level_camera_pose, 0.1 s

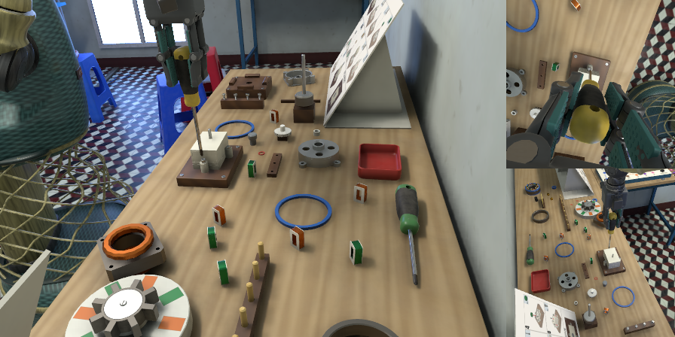R -128 206 682, 1 100 2, -97 0 25, 31. Camera 423, -4 51 86, 100 8 0
R468551421501600502403500525031

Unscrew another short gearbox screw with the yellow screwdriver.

R468551421501600501426500568021
